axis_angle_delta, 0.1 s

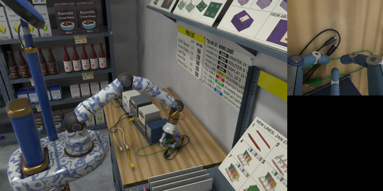R 529 -142 902, -33 -11 -94, -73 66 18, 26, tips 0 -21 133, 18 11 133, -18 10 133. Base. Camera -29 -1042 1790, 37 80 -46, 90 -43 -2

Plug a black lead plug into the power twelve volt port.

position: 0.0 -1.0 -0.7; rotation: -0.34 0.94 0.00 5.9; gripper: 2.0; thumb: 0.0 0.3 0.0; index: -0.2 -0.2 0.0; middle: 0.2 -0.1 0.0
base: 0.0 0.0 0.0
